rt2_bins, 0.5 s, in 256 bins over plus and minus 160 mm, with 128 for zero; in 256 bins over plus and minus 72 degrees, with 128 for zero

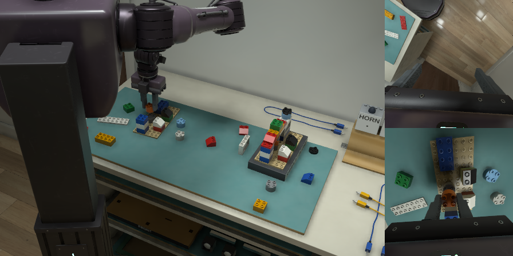R 406 -188 85, 0 0 -100, -45 -89 0, 30. L 432 353 456, 0 0 -100, 0 100 0, 110. Base. Camera -922 -262 991, 80 -5 -60, -5 -100 1

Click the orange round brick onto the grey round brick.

0 127 127 119 128 128 128 208 128 128 128 128 128 128 0 128 128 128
